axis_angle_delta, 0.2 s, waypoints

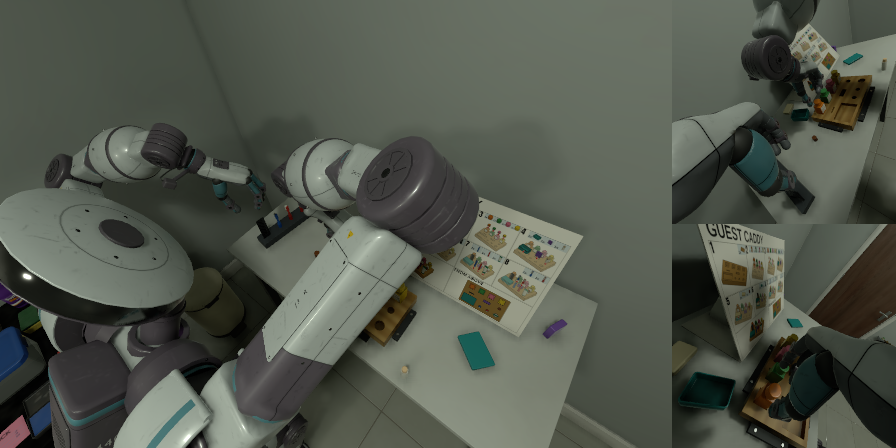R 590 -59 941, 0 0 -100, 2 -100 0, 49, tips 21 18 155, 32 102 157, 7 72 143. L 482 203 1053, 0 -1 -100, -81 58 0, 38, tips 22 -29 153, 33 -87 155, 9 -87 155. Camera 221 -454 1634, 45 50 -74, 63 -76 -13

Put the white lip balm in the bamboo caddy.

right position: 0.0 0.0 0.0; gripper: 8.0; thumb: 0.1 -2.9 -0.3; index: -0.8 2.6 -0.4; middle: 0.1 -1.7 -4.3
left position: 0.0 0.0 0.0; gripper: 3.8; thumb: 0.0 0.0 0.0; index: 0.0 0.1 0.0; middle: 0.0 0.0 0.0
